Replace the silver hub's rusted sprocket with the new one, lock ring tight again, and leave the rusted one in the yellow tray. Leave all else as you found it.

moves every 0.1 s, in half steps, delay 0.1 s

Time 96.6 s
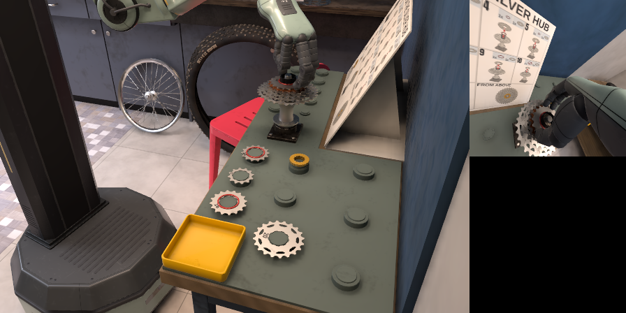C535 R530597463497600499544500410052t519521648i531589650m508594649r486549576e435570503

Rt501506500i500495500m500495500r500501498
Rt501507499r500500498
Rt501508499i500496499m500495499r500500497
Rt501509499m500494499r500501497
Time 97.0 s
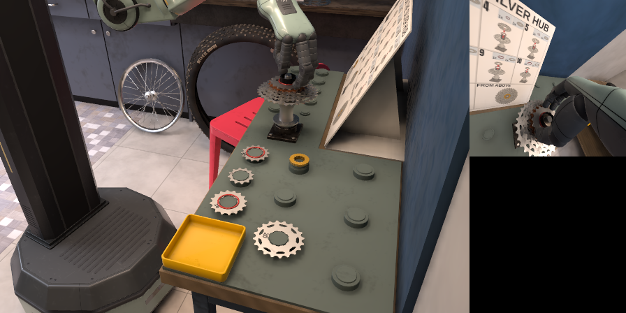C535 R530597463497600499544500410049t519521649i531586650m508593650r486550573e435570503

Rt501510499i499496499
Rt501511498i499495499m499493498r500501498
Rt501512498
Rt501513498i499494499m500492498r500501498
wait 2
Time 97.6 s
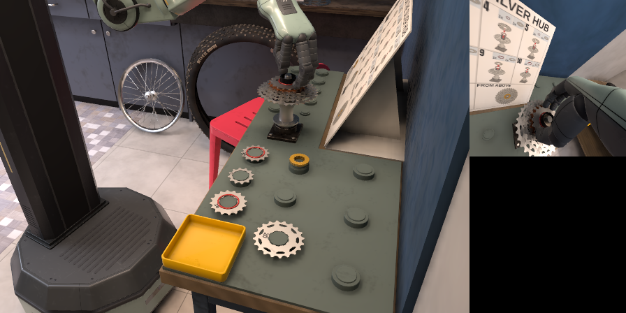C535 R530597463497600499544500410049t519521648i531586650m508593650r486551569e435570503

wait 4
R498496500
R498488500
R500482500
R500478500
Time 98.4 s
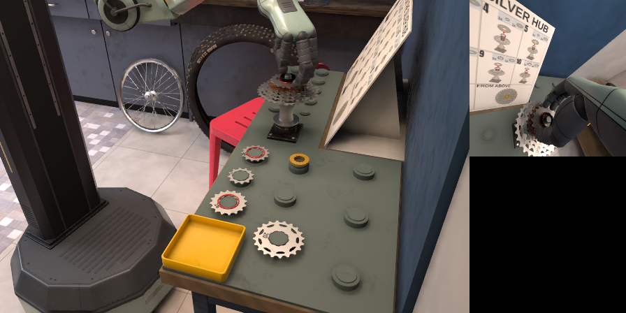C535 R530596463497600499544501410049t519521648i531586650m508593650r486552568e435570503

R500472500
R498468496
R499472478500498500500
R495478460500496500500
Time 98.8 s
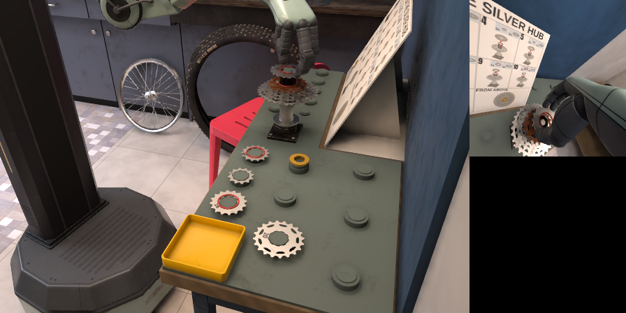C535 R530590462497600499544500410049t519521648i531586650m508593650r486552568e437569503

R494484438500492500500
R493490422500490500500
R491506416500490500500
R491522416500490500500
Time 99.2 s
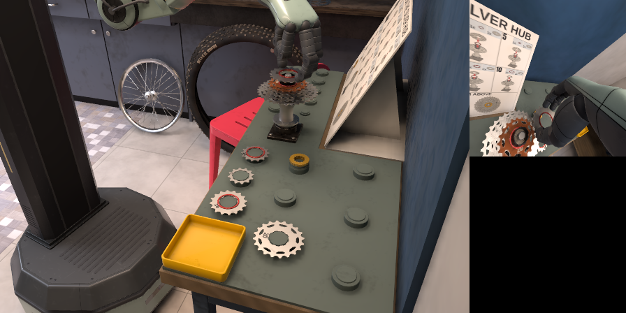C535 R528587447497600499550501413049t519521648i531586650m508593650r486552568e438567497

R493534416500490500500
R493538418498490498500
R491540420498490498500
R491540420498490498500
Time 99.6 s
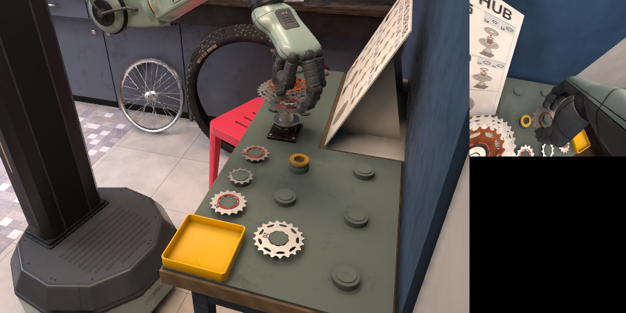C535 R527595428497600499557501418049t519521648i531586650m508593650r486552568e436566488

R491538420498490498500
R491538422500490498500
R492540428500490498500
R494540440498492498500
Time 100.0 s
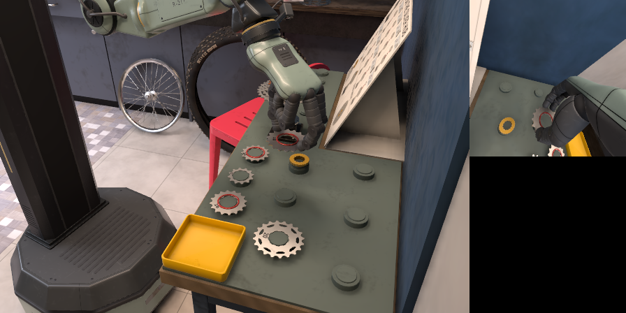C535 R525603411497600499563501423049t519521648i531586650m508593650r486552568e434564480

R497536462498494498500
R499532484
R500520498
hold
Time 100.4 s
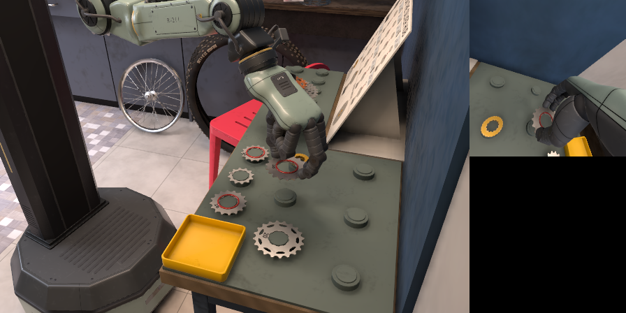C535 R524611403498600499566501425049t519521648i531586650m508593650r486552568e434562475

hold
hold
hold
hold
R500514500
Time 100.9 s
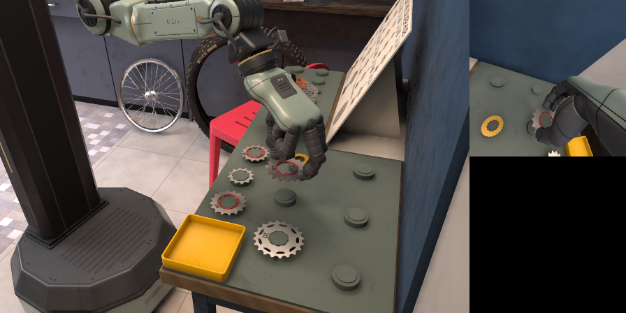C535 R524611403498600499566500425049t519521648i531586650m508593650r486552568e434563475

R500530500500500498500
R498544500502502496500
R498550498502502496500
R498546498
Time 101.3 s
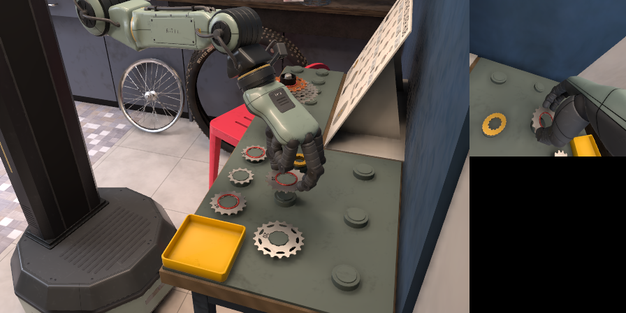C535 R524619403500600500565500424049t519521648i531586650m508593650r486552568e433563476

R500534500
R500516500
hold
hold
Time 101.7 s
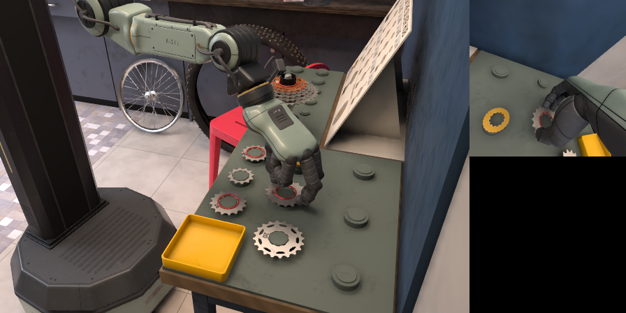C535 R524625403500600500565500424049t519521648i531586650m508593650r486552568e433563475

hold
R500502500
R500504502
R500506502
R500506500
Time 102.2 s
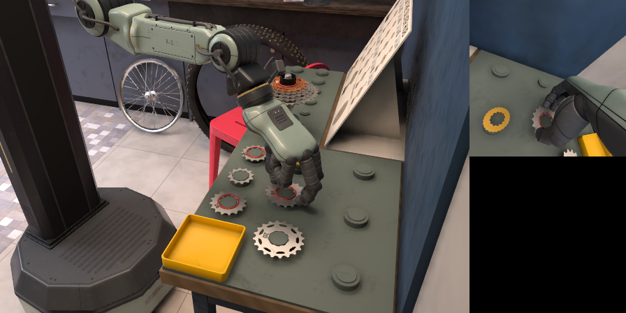C535 R524625403500600500565499424049t519521648i531586650m508593650r486552568e433564476

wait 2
R500500500
hold
Ri499495499r500500499
Rt501509499i499498500m500495499r500499502
Rt501501500i500505500m500500499r500497507
Rt500495500i500510500m500504500r500498507
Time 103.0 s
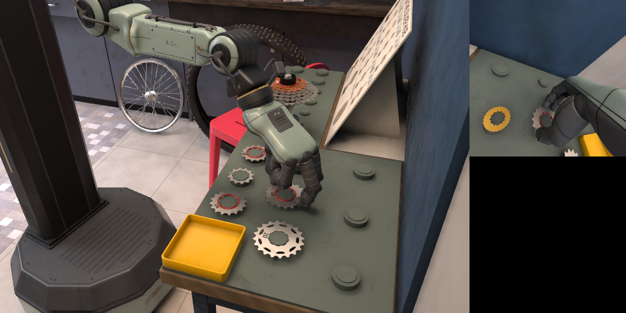C535 R524626403500600500565500424049t519521648i531586650m508593650r486551569e433564475

Rt500494500i500511500r500499507
Rt500493500i500507500r500499506
Rt500495500i500502500
Rt500498500
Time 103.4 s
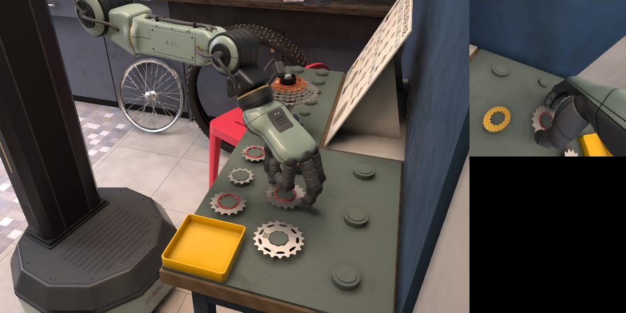C535 R524626403500600500565500424062t519516648i531597650m508596650r486548578e433564475

Rt500501500
R498490500t500501500
R498476500
R500460500
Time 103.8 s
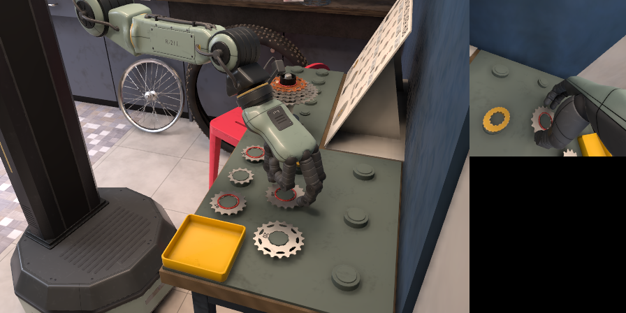C535 R524624403500600499565499424062t519515648i531597650m508597650r486548580e432564476

R500452500
R500456500
R500468500
R502482500
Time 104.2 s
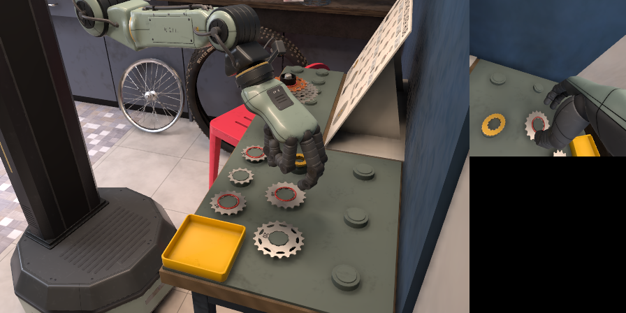C535 R524615403500600499565499424062t519515648i531597650m508597650r486548580e432564476

hold
R500500500
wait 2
Rt500497501i499504501m499495498
Rt500489502i496514502m498479487
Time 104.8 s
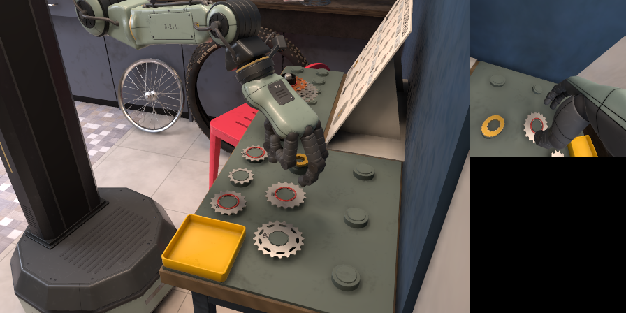C535 R524614403500600500565499424062t519515648i531597650m508597650r486548580e433564475

Rt500479500i494522500m498463466
Rt500477498i492519498m500463450
Rt500483498i492514497m501480458
Ri497508498m501493479
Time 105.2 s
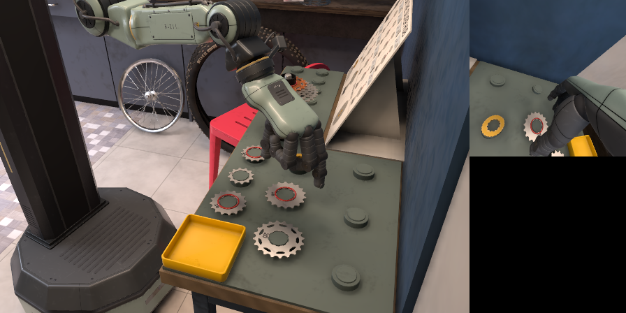C535 R524614403500600500565499424075t519493649i523620650m506555606r486548580e433564475

Ri498503499m501498492
Ri499500500m500499495
R500498500t501506501i499498500
R500484500t500510501i499496501
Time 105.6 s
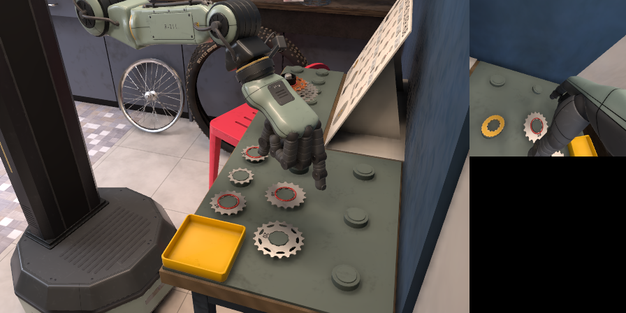C535 R524614403500600500565500424082t519488647i520625648m508552591r486548580e433564475

R500468500t500512501i500493501
R500446500t500512500i500491501
R500428502t500511500i500489500
R502416508t500510499i500490500
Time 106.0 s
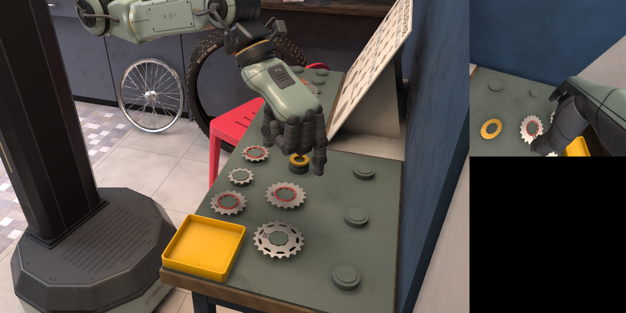C535 R524605403501600499565499424062t520503649i520615650m508552590r486548580e433563475

R501416520500500500500t500510495i500490500
R503432540500504500500t501511488i500490497
R504454562500508500500t502511482i500489491
R507478582500510502500t501506489i501489486
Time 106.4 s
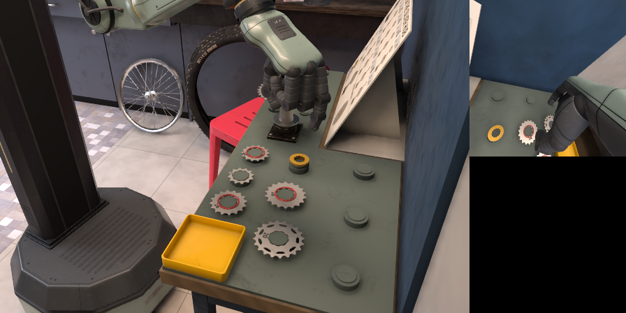C535 R524588410502600499564498423040t520517640i520601648m508552590r486548580e435562476

R509494596502512502500t501504492i502491484
R509500600502514502500t501506496i501497500
R507502602500512502500t501512495i500493504m500500497r500501497
R509502602500512500500t500501499i500499496m500500499r500501500
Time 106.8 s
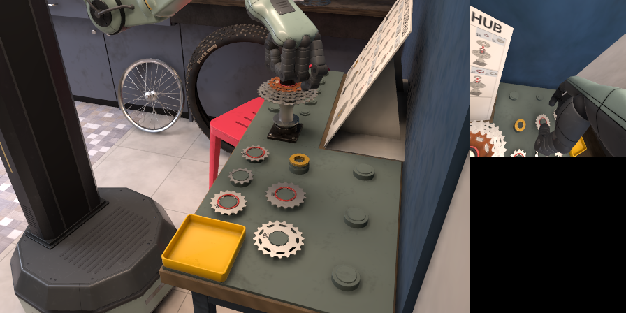C535 R526586430501600499556498417028t522525629i521591637m508552590r486548580e435566486

R509502602500512500500i501500492m500500501r500500501
R507502598500512502500i501503493m500500502
R507506592502512502500t500501500i500501501m500500501
R508520574502510502500t501508498i501493500m500500497r500500497
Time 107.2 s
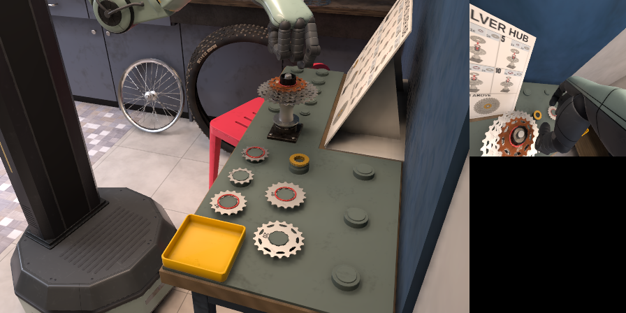C535 R527586452501600498548497412027t522525629i522590631m508552590r486548580e435569498

R504534554502506502500t500499500i500498499m501500500r500500499
R501536530i500500498m500500501r500500501
R502532512500500500500r500500502
R500520502
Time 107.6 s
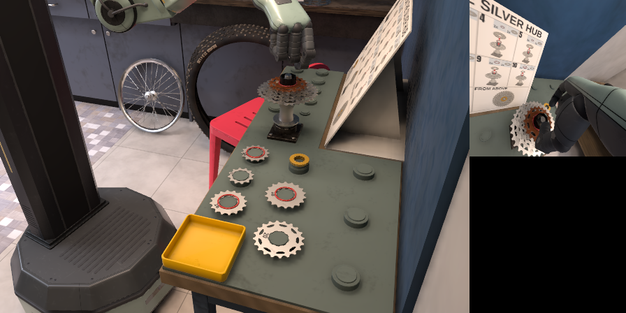C535 R528593462501600498544498410025t522525629i522587630m508552590r486548580e434571503

R500506500
hold
hold
R500512500
R500526500
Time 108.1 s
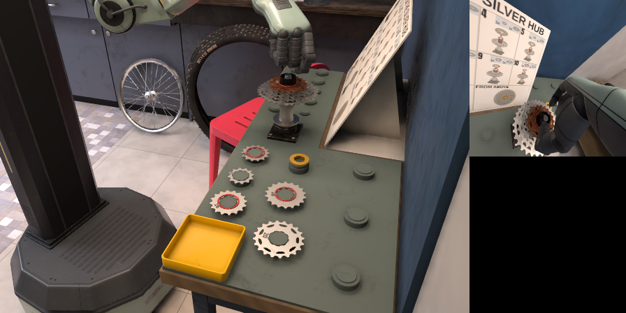C535 R528595463501600498544498410026t522524629i522588630m508552590r486548580e433571504

R498532500
R498532500
R500526498
R500518498
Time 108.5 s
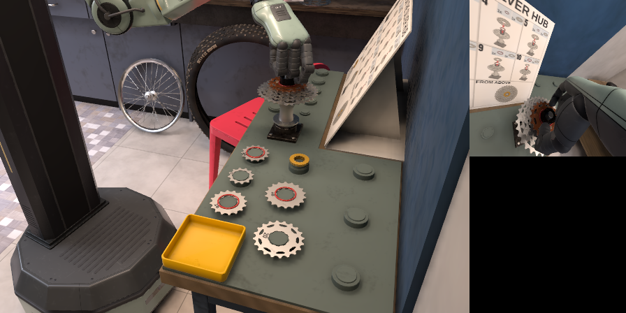C535 R528601463500600498544498410027t522524629i522588630m508552590r486548580e431572504

R500508500
hold
hold
Rt500503500i500497500
Rt500505500i500495500
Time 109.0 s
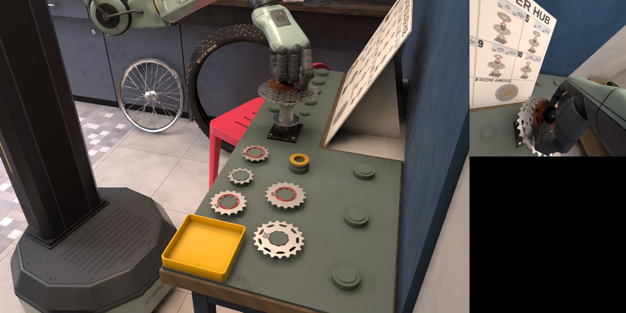C535 R528603462501600498544498410027t522524629i522588630m508552590r486548580e430573504

hold
Rt500504500i500496500
Ri500496501
Rt500498500i500500501m500500499
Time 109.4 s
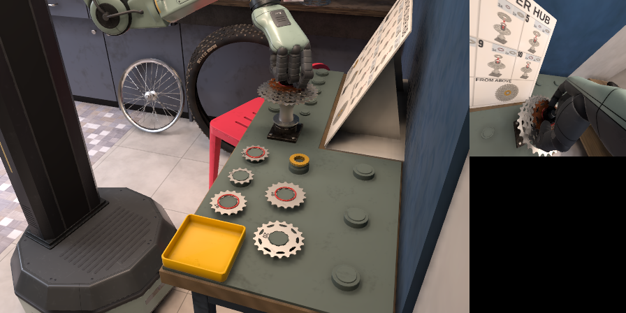C535 R528603462501600498544498410020t522529628i523583630m508552590r486548580e430573504

Rt500500499i500498499m500500497r500500498
Rt501501499i501497498m500499496r500500496
Rt501503500i501496499m500500496
Rm500500496r500500496
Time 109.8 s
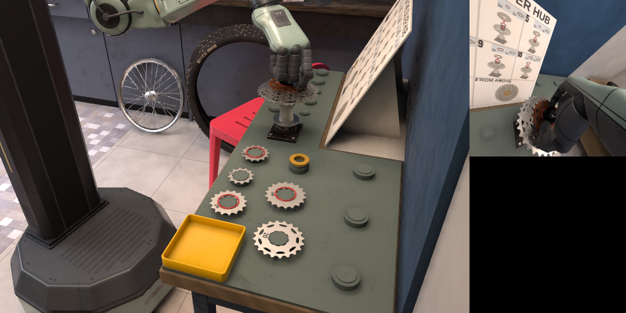C535 R528603462501600498544498410020t522528628i523583630m508552587r486548578e430573504

Rm500500496r500500497
Ri500496499m500500496r500500497
Rm500500496r500501497
R500500500
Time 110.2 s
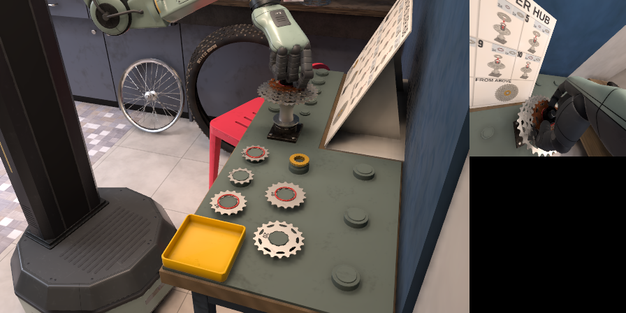C535 R528603462501600498544498410020t522529629i523583630m508552582r486549574e430573504

R500492500m500501497r500501497
R500484500
R500478502
R500478502r500501499
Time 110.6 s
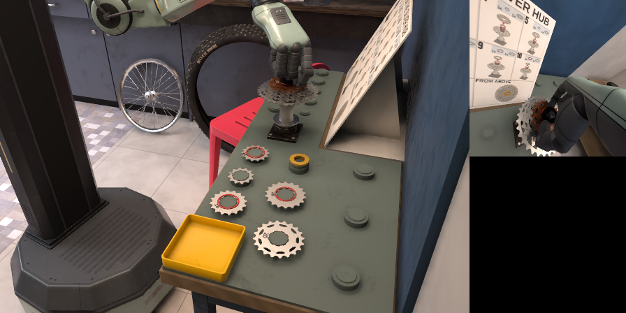C535 R528601462501600498544498410020t523529629i523583630m508553578r486550570e431572504

R500480500
R500478500t499502499
R498476500
R498474494
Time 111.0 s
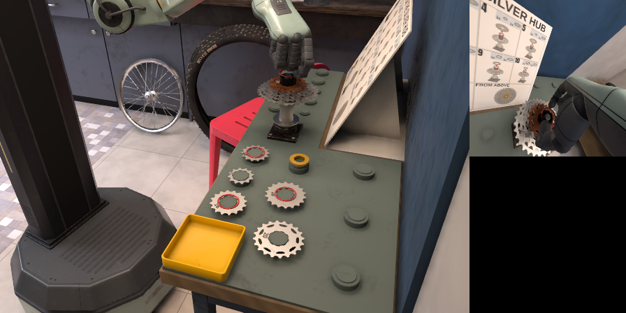C535 R528596462501600498544498410020t523529629i523583630m508553578r486551569e432572504

R499472484
R495476464
R492482440
R491488420
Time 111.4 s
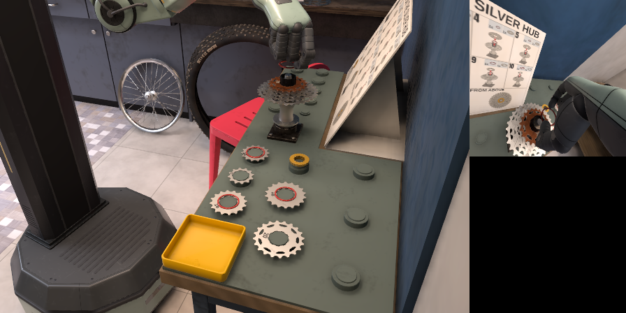C535 R528591458501600498544498410020t522529629i523583630m508553578r486551569e434570502

R489496410
R487508408
R487520410
R489534412
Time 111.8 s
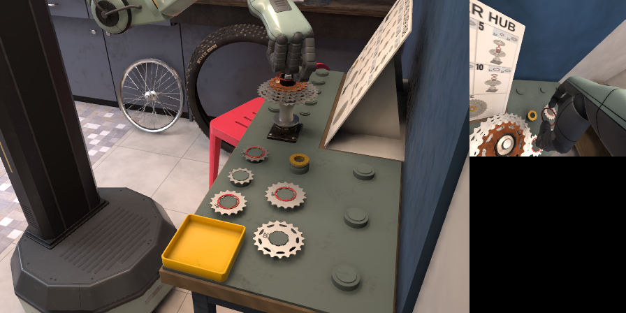C535 R525590439500600499544499410020t522529629i523583630m508553578r486551569e435568493

R489542416
R489546418
R489546418
R489544416498502498500
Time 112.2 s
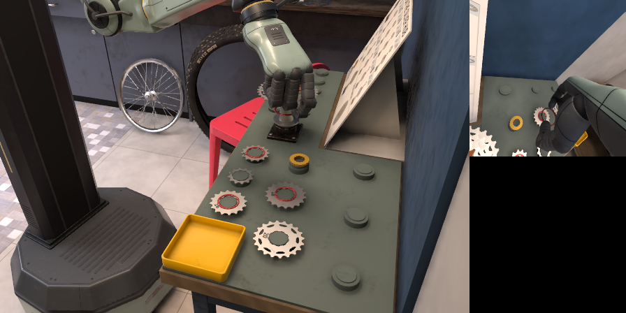C535 R523599420500600499544499410020t522529629i523583630m508553578r486551569e434567485

R489546416
R489546418
R489546418
R491544418
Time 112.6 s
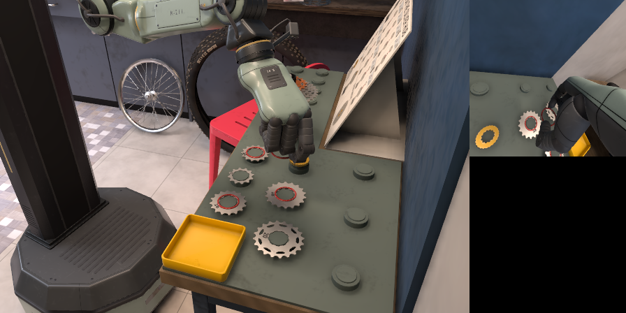C535 R520609401500600499544499410020t522529629i523583630m508553578r486551569e434563477

R491544418
R490544424
R492542434
R494540446
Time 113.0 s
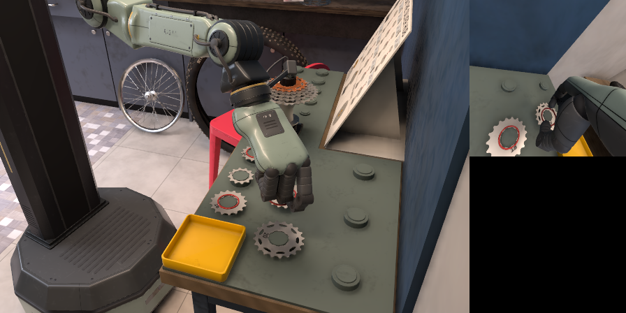C535 R518619383500600499544499410020t522529629i523583630m508553578r486551569e437555466

R497536468
R498532488
R500518500
hold
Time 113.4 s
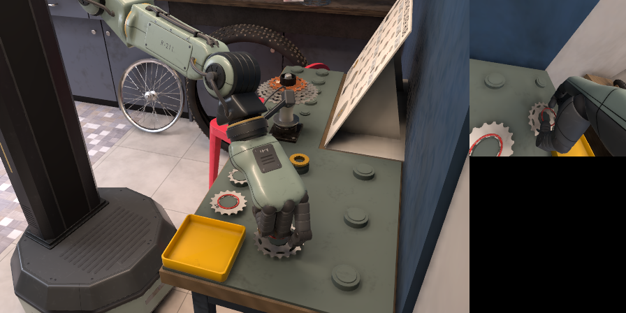C535 R517627374500600499544499410020t522529629i523583630m508553578r486551569e440547458

hold
hold
hold
hold
R500500500
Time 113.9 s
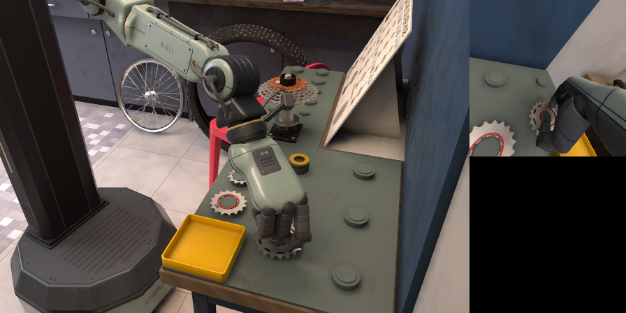C535 R517628375501600498544498410020t522529629i523583630m508553578r486551569e440548459

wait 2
R502506500
R504510498
R502510500
R500510500
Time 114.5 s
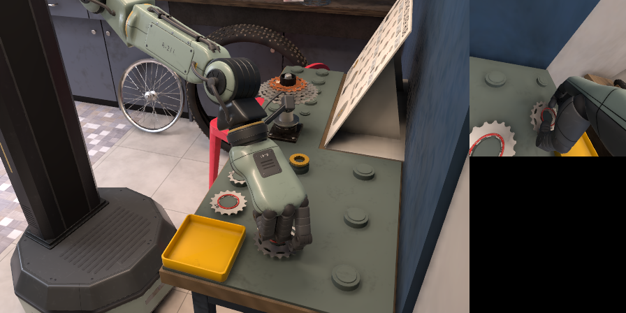C535 R518629374501600498544498410020t522529629i523583630m508553578r486551569e441546458

R500508500
R500504500
R500504500
hold
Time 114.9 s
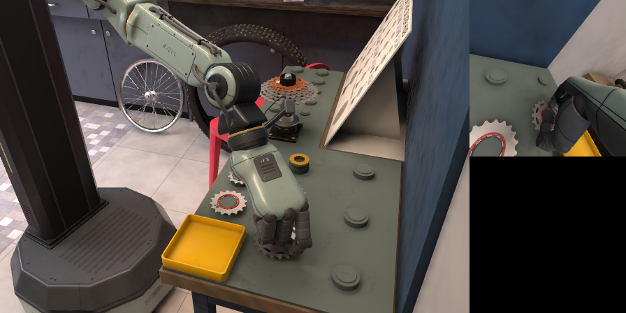C535 R518631374501600498544498410020t522529629i523583630m508553578r486551569e442545457

hold
hold
hold
hold
R500504502
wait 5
Rt500501499i501498499
Rt500499500i500499500
Ri500501500
hold
